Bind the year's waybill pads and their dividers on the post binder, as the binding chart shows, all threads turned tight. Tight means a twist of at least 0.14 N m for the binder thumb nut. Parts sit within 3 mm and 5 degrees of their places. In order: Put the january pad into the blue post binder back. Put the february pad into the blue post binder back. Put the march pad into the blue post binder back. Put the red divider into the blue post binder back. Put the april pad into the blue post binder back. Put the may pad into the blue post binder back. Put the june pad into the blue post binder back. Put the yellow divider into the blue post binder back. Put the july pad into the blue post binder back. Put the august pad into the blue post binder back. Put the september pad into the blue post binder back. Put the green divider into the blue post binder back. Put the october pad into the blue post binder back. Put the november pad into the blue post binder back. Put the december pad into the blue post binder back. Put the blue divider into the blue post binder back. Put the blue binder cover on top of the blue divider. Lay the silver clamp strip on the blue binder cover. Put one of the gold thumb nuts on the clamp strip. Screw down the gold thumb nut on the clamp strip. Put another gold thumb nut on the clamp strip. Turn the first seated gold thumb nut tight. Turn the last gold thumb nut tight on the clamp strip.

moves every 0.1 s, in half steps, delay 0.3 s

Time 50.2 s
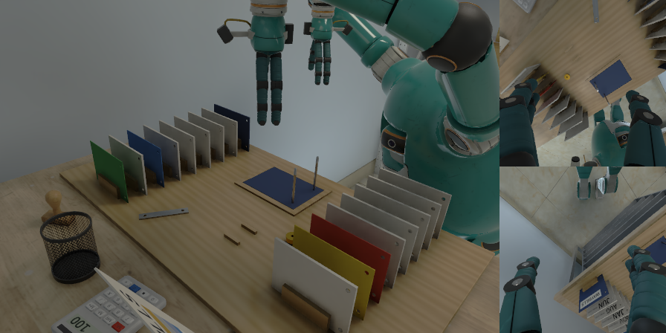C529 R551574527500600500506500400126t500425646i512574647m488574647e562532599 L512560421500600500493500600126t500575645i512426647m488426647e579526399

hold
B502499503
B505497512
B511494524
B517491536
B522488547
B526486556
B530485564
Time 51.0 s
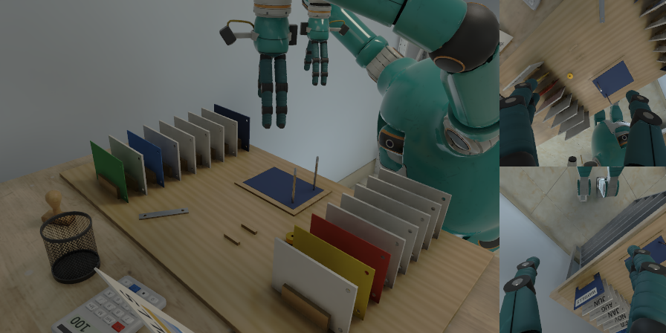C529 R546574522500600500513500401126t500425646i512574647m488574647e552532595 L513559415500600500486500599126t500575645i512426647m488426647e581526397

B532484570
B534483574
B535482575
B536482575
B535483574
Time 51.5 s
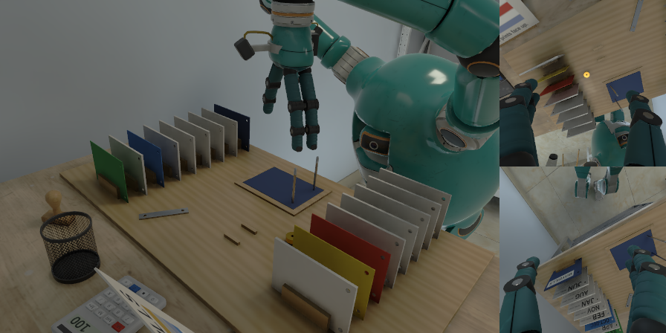C529 R526574504500600500537500407126t500425646i512574647m488574647e514532576 L521560392500600500462500593126t500575645i512426647m488426647e592526392

B532484570
B529486564
B526487556
B522489547
B517491537
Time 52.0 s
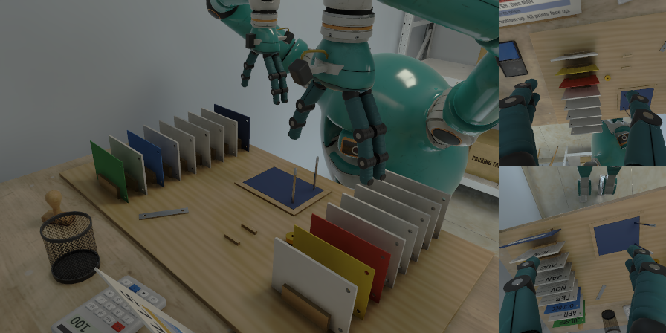C529 R510574480500600500561500421126t500425646i512574647m488574647e479532546 L536560370500600500439500579126t500575645i512426647m488426647e604526389

B512493526
B506496514
hold
hold
hold
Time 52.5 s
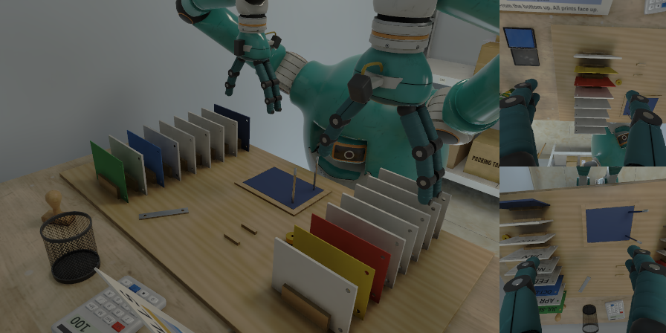C529 R505574467500600500570500429126t500425646i512574647m488574647e466532528 L545560361500600500429500571126t500575645i512426647m488426647e610526389

hold
hold
R487504509500512494500t500508500i500492500m500492500 L501506516500486502500t500495500i500505500m500505500
R473506518499524488500t500512500i500488500m500488500 L504510532500472504500
R464506525501532484500t500511500i500489500m500489500 L507512540500464504500t500495500i500505500m500505500e532506494
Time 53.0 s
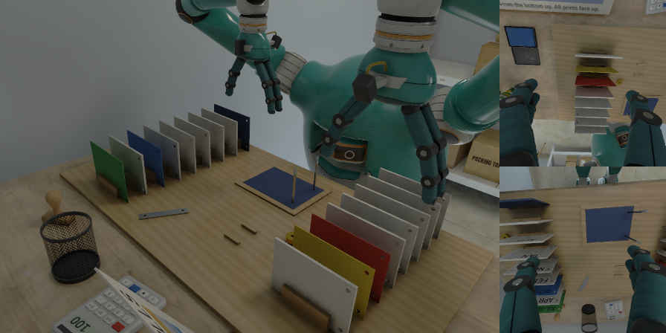C529 R505574467500600500570500429126t500425646i512574647m488574647e467532529 L545560361500600500429500571126t500575645i512426647m488426647e610526389

R462508527501534482500t500509499i500490499m500490499 L505514542500462504500t500496500i500504500m500504500e529516488
R462510525501534482500t500507500i500489500m500489500 L505514540500462504500t500497501i500502501m500502501e525520486
R462508525501534482500t500506500i500489500m500489500 L505514540500462504500t500489503i500509502m500509502e523520486
R462508527501534482500t500506500i500488500m500488500 L507512542500460504500t500499500i500501500m500501500e521516489
R462508527499534482500t500507500i500489500m500489500 L507514542500460504500t500491502i500508501m500508501e517514491
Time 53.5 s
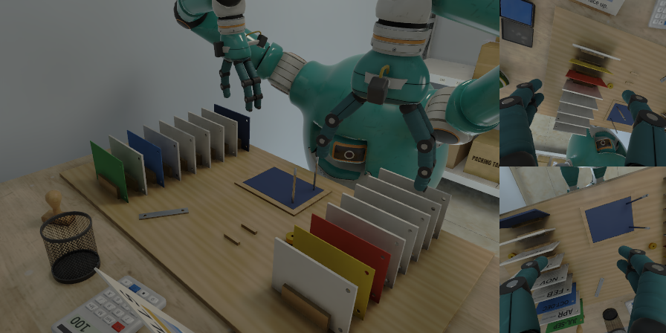C529 R497576473515599498547491412099t500440646i512557647m488557647e463538542 L546563371497600499411497545117t500568646i512433647m488433647e618529387

R460510525499534484500t500507500i500489500m500489500 L505514542502462504500t500505498i500496499m500496499e516512493
R460510525501534484500t500508500i500488500m500488500 L505514540502462504500t500504498i500497499m500497499e512512493
R462508525501534482500t500508500i500488500m500488500 L505514540500462504500e512508497
R462508527501534482500t500509500i500488500m500488500 L505514542500462504500e510508497
R462508527501534482500t500509500i500488500m500488500 L505512542500462504500e508508495
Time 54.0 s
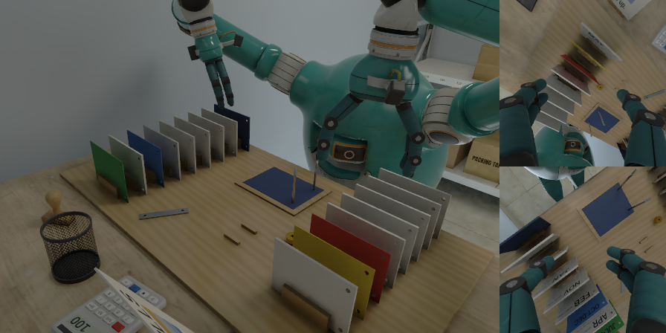C529 R486578480529595490514486402073t500450646i512540647m488540647e462545557 L548567383493600498401493509112t500565646i512436648m488436648e623533384

R464508527501534482500t500509500i500488500m500488500 L505514542502462504500e508504497
R464510527501534484500t500512500i500487500m500487500 L505514542502462504500e504506496
R462510527501534484500t500512500i500494500m500494500 L505512542500460504500e502504498
R462510527499534482500t500512500i500494500m500494500 L505514540500460504500
R462510527499534482500t500513500 L505514542500462504500e500500500
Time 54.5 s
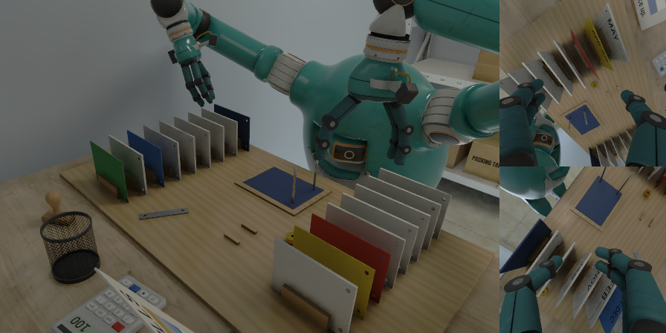C529 R476581487540589479479487403042t500464646i512523647m488523647e465552569 L549571394491599495404490473116t500567645i512434647m488434647e625535384

R462508527501534482500t500503499i500496499m500496499 L505514542500462504500e494504496
R464508527501532482500t500510496i500491497m500491497 L505514540502462504500e494498500
R464510525501534484500t500503499i500498499m500498499 L505512538502464504500
R464514525501534484500t500511497i500494498m500494498 L504510534500470504500
R471532522499526486500t500515495i500490496m500490496 L501506520500482502500
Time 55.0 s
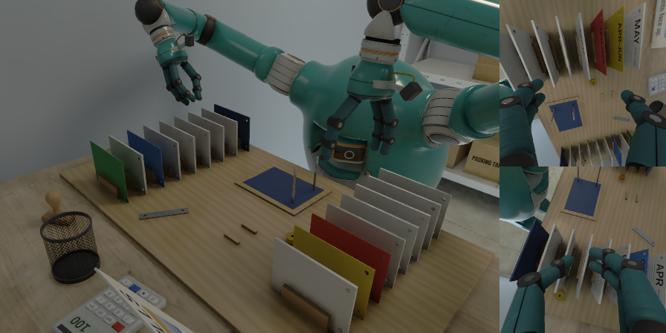C529 R466583494546581465447493415020t500478645i512515646m488515646e470557580 L551575405490599491421486441116t500567645i512434647m488434647e625535384

R481546515499518490500t500498501i500503501m500503501 Le494504496
R490534507500510496500t500495503i500507502m500507502
Ri500509503m500509503
hold
hold
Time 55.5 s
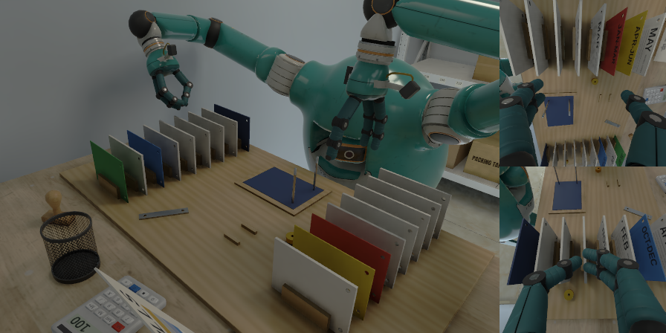C529 R459591499546576455430500429010t500485644i512512645m488512645e474560586 L551576410490599489431485430116t500567645i512434647m488434647e623534384

hold
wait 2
R498522498 L493500511496500502500
R496544496 L483500521492500507500
R496550498 L474500532489500511500e470496500
R498544500t500504500i500497500m500497500 L467500538485500515500
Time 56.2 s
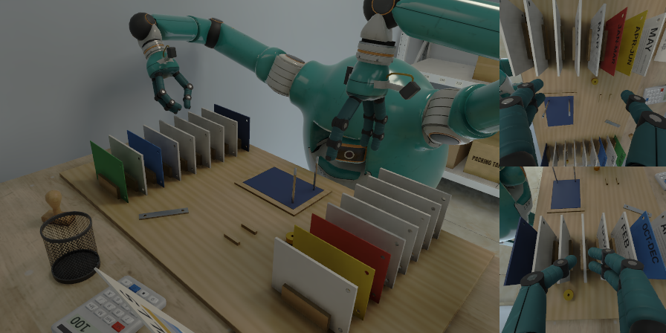C529 R459593499546577454430500429017t500483645i512516646m488516646e474560586 L551576411489599488431484430116t500567645i512434647m488434647e623533384

R500532500i500496500m500496500 L465500542485500517500
R500518500t500504500i500496500m500496500 L465498542485500517500e455482513
Rt500504500i500496500m500496500 L465498542483500515500e447486512
Rt500504500i500496500m500496500 L463500543485500515500
Rt500504500i500496500m500496500 L465500542485500515500
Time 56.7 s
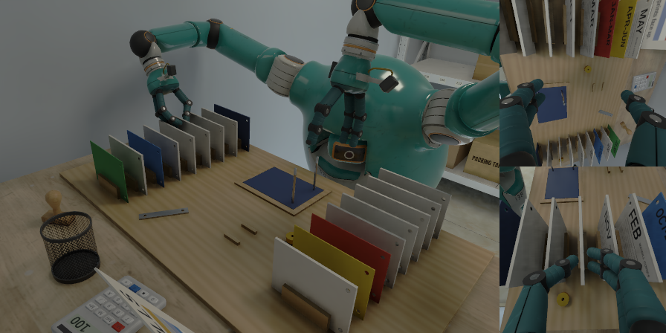C529 R459603498546576454430500429010t500486645i512513646m488513646e474560586 L542576421476594476434466433116t500567645i512434647m488434647e612530386

Rt500504500i500496500m500496500 L465498542483500517500e443482524
Rt500499500i500495500m500495500 L465500542483500517500e436490524
Rt500504498i500497499m500497499 L465502540485500515500
Rt500514493i500490495m500490495 L463502541485502515500
R502496500t500524487i500485492m500485492 L465500542485502517500
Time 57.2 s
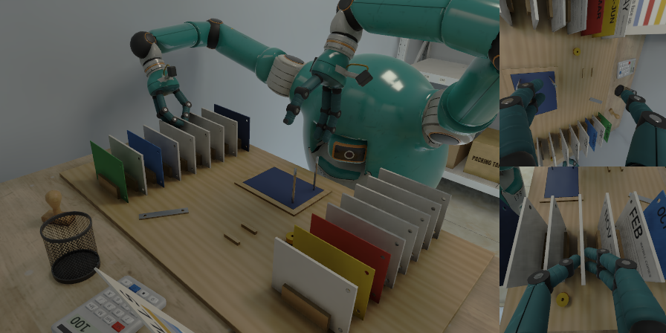C529 R459603498546577455430500429003t500489646i512509647m488509647e474560587 L532575432462584461441446440116t500567645i512434647m488434647e596525393

R504472498t500525486i500483491m500483491 L465498542485500517500
R509442491 L467498540485500515500
R523422478i500482491m500483491 L476500530489500511500
R536412465 L485500515492500507500
R545410455502500498500 L494500504
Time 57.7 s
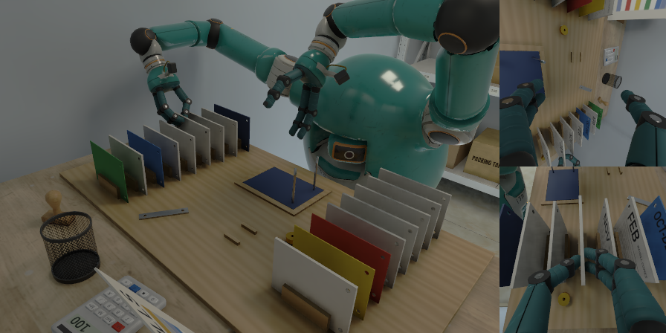C529 R459597498545577455430500429000t500492645i512508646m488508646e474560586 L522575443451571450450430449116t500567645i512434647m488434647e582520405

R547414451504500496500
R542438443511500489500
R538464433519500481500e463468422
R533488430524500474500e466468416
R527504432526500472500
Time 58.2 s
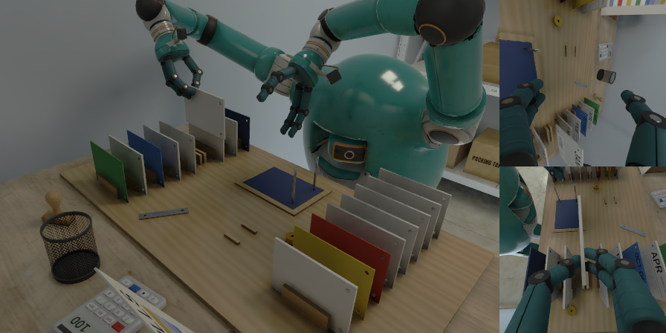C529 R471575485548577458430505429000t500492645i512508646m488508646e468555575 L520575445449568448452427452116t500567645i512434647m488434647e579519408

R526514436526500472500
R526512436526500472500
R535510431526500474500
R549506426526500474500
R563500426524500476500 L500500500
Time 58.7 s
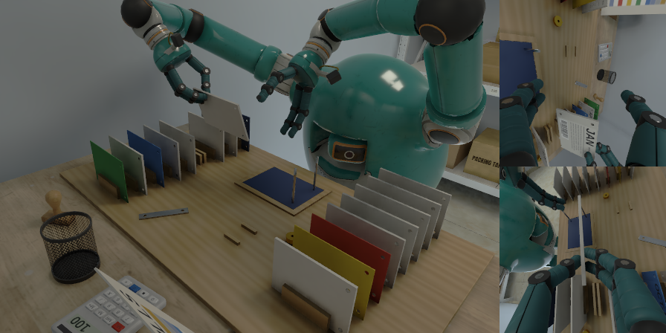C529 R479575467567570477436540435000t500492645i512508646m488508646e459549551 L520575445449568448452427451116t500567645i512434647m488434647e579519408

R573494427521500479500e492518412
R572490439515500483500e491532426
R561492454511502487500e494530442
R534494476506502494500e498516470
R510498493
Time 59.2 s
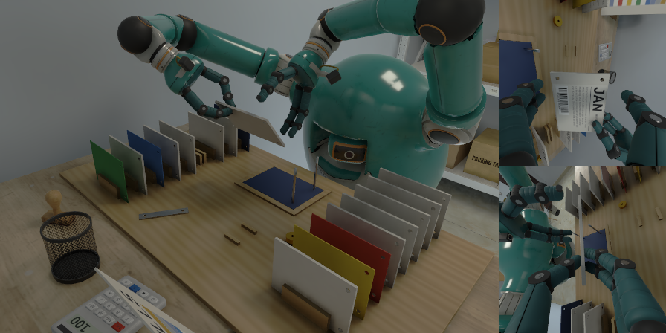C529 R497574448581558491447565446000t500492645i512508646m488508646e456552527 L520575445449568448452427451116t500567645i512434647m488434647e579519408

R500496500
hold
R500500500
hold
hold
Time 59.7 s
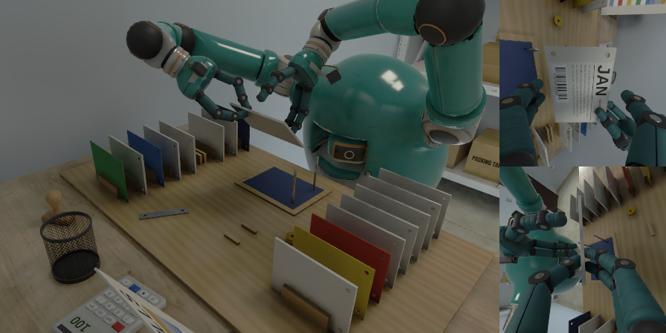C529 R501573445582556492448568448000t500492645i512508646m488508646e456554523 L520575445449568448452427451116t500567645i512434647m488434647e579519408

L496508498504496498500
L492516497508494495500
L485522491506496498500
L483522487t500493501i500503500m500503500
L491516491t500487501i500511500m500511500
L498506496t500488500i500511500m500511500
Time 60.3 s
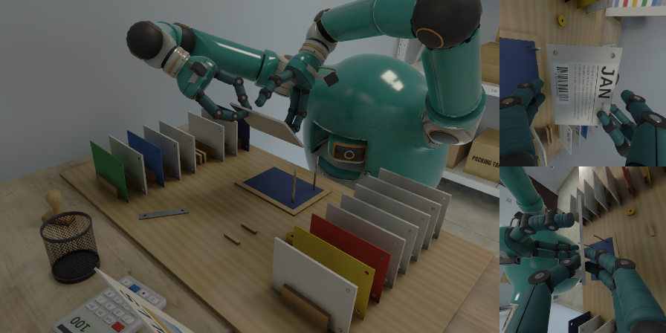C529 R501573445582556492448568448000t500492645i512508646m488508646e456554523 L518578444452571449452430448116t500567645i512434647m488434647e577521407

Lt500498500i500499500m500499500
Lt500495501i500502501m500502501
Lt500486502i500509502m500509502
Lt500481502i500515502m500514502
hold
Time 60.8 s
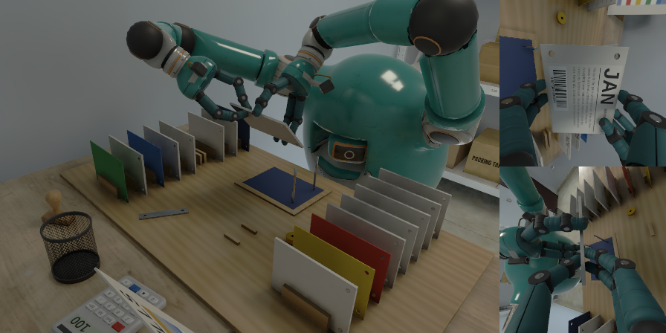C529 R501573445582556492448568448000t500492645i512508646m488507646e456554523 L517580443451571449452430447103t500560646i512439647m488439647e577522406

Lt500479500i500517501m500516501
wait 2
Rt500517491i500486493m500487494
R498498500t500506497i500495498m500495498e498508494
R496498500t500499500i500501500m500501500e496514496
R494498500t500498500i500502500m500502500e496514496
R490494501t500497500i500503500m500503500e498508496
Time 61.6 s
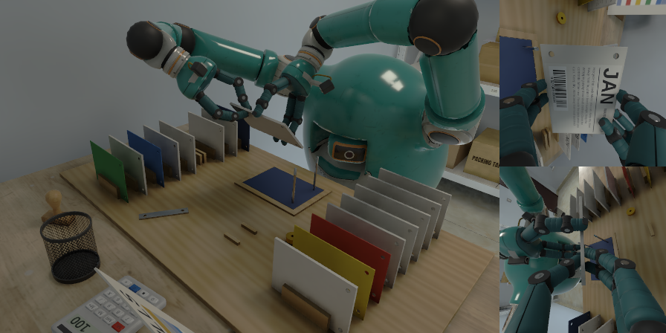C529 R501573445582556492448568448000t500491645i512508646m488508646e456555523 L517580443451571449452430447099t500558646i512442647m488442647e577522406

R480490503t500496500i500504500m500504500e498510498 L502502500502500498500
R453488517494500504500t500494500i500506500m500506500e495512512 L503506508509500491500
R424494533487500513500e494504528 L503514518517500483500
R413510548481500519500e496498556 L504520524522502476500
R414528558477500522500 L504524528526502474500e489520489
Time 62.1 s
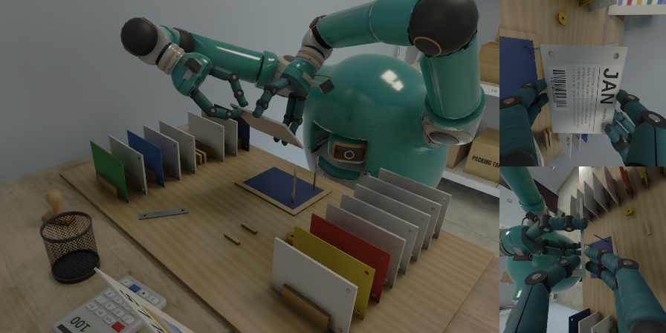C529 R495571446582557491447566447010t500486645i512513647m488513646e455558523 L517581444454574451450433445099t500558646i512441647m488442647e576523406

R416536562476500524500 L504526528528502474500e487520487
R416536562474500526500 L504524528528502474500
R416536560474498526500 L506526526528502474500
R418538560476498526500 L506528526528502472500
R418536560476500526500 L504526526528502472500
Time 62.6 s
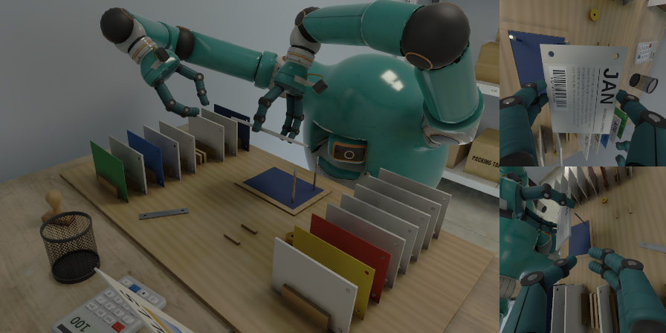C529 R471578461568569476436541435016t500483645i512516647m488516646e455559543 L519588451473592472436461433099t500558646i512441647m488442647e573528403

R418536560476500526500 L504526526526502474500
R420536560476500524500 L503524522523500478500
R427532553477500522500 L503518516519500483500
R456520533487500515500 L503510510
R485506511 L500504504504500498500
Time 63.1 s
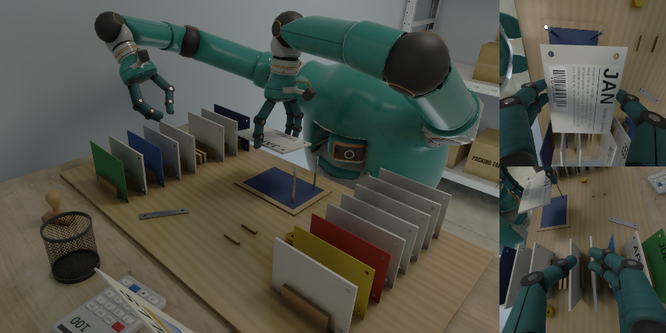C529 R448589478551576459430509429016t500483645i512516647m488516646e459561562 L521595459497600497430495429099t500558646i512441647m488442647e566538400

hold
hold
hold
hold
hold
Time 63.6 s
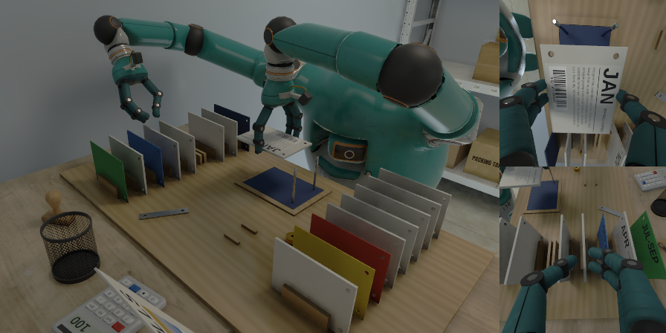C529 R442591482546577455430500429016t500483645i512516647m488516646e460561566 L521596460501600502430502429099t500558646i512441647m488442647e565541399

R498524498 L515504487498502500500
R496546496500502500500 L528508474
R498552496 L532510470498502500500
R500544498t500503500i500496500m500497500 L528510474498504500500
R500530500t500504500i500495500m500496500 L517510485
R500516502t500504500i500495500 L506508494
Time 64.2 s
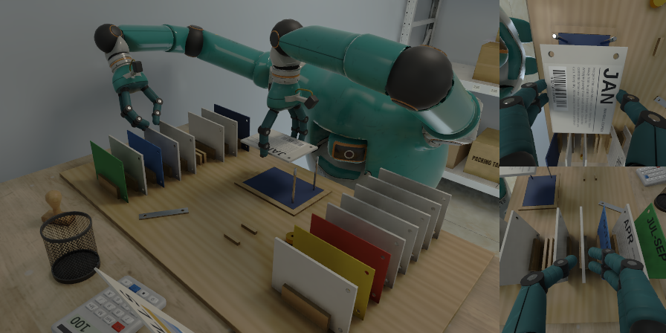C529 R442599481546577455429500429016t500483645i512516647m488516646e460563567 L526598456501600500429501430099t500558646i512441647m488442647e570541395

Rt500504500i500495500m500496500 L500508500
R500502500t500504500i500495500m500496500 L500508500
Rt500504500i500495500m500496500 L500506500
Rt500504500i500495499m500496500 L498504500
Rt500499500i500499499m500496500
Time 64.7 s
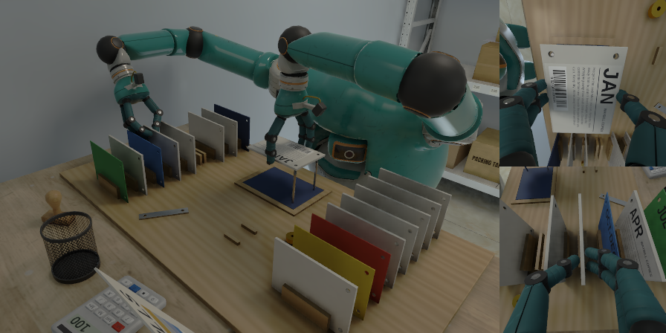C529 R442603481545577455429500429005t500488645i512510647m488511646e460564567 L528600454501600500428500431099t500558646i512441647m488442647e571543393

Rt500504498i500496498m500498499
R500500500t500514493i500489495m500491495 L502502498
Rt500523488i500483492m500485492
Rt500524486i500481490m500483491 L502502500
Rt500523487 L500500502
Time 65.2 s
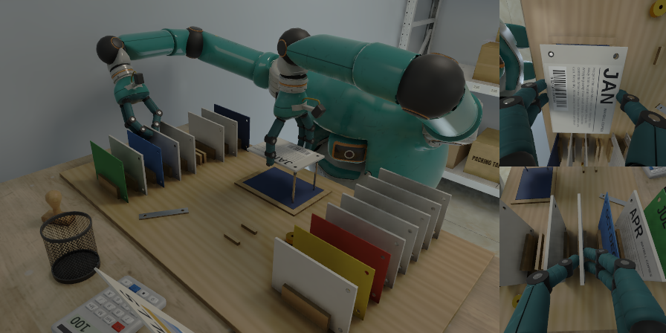C529 R442603481545577455429500429001t500490645i512508646m488508646e460564567 L528601454501600500428501431099t500558646i512441647m488442647e571543393

L500500502
L500500500
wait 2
R502476498 L500518500
R506450494 L498538500
R521428481 L500554500
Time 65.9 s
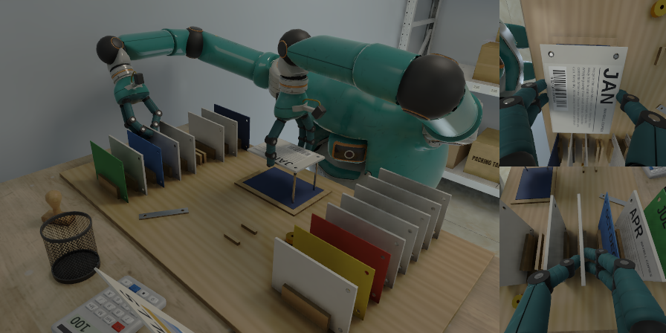C529 R442603481545577455429500429000t500491645i512507646m488508646e460564567 L528601454501600500428500431099t500558646i512441647m488442647e571543393

R534414468e497480478 L500560502
R543408459 L500556500e490520499
R543410457 L500548500t500484501i500512501m500511501e490518501
R536428465 L500534500t500495501i500504501m500504501
R526448476 L500522500500500500500t500501500i500499500m500499500
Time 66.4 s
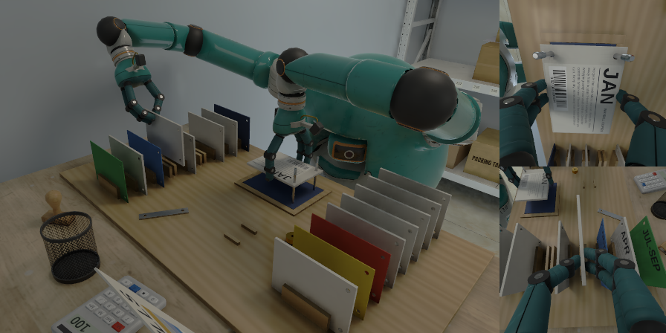C529 R447586476545577455429500429000t500492645i512507646m488508646e459560562 L528614454501600500428501431099t500558646i512441647m488442647e568549392

R513472487 L500510500t500502500i500498500m500498500
Lt500503500i500497500m500497500
Lt500504500i500496500m500496500
Lt500507500i500495500m500495500
Lt500505500i500497500
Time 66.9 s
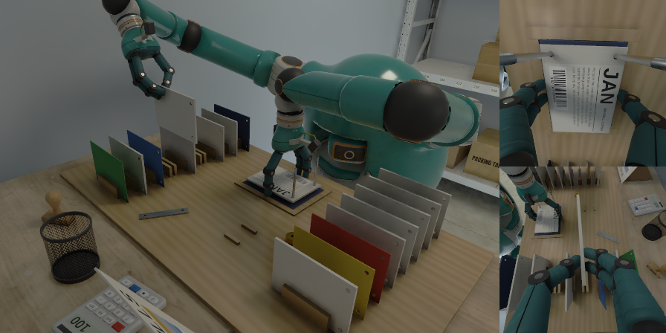C529 R454572469545577455429500429000t500492644i512507646m488508646e458557556 L528621454501600500428501431104t500560646i512439647m488440647e567552391

Lm500498499
L500496500
L500484500
R498506504 L500462500
R489524513 L500432500t500500499i500500499
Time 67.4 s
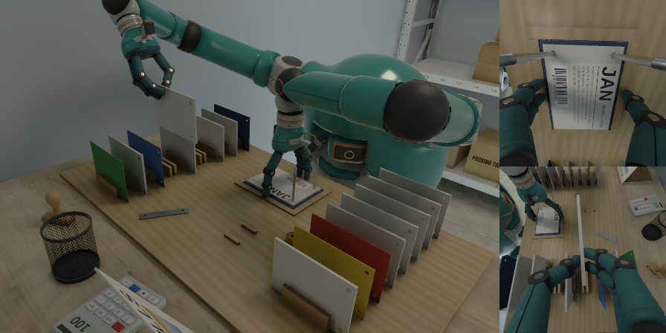C529 R454572469546577455429500429000t500492644i512507646m488508646e458557557 L528620454501600500428501431116t500567646i512434647m488435647e567552391

R477544522 L500408500496500502500
R472556528 L496396496491500509500
R470562530 L494400494483500517500
R470562530 L491424491477498522500
R474554526 L491446489474498526500
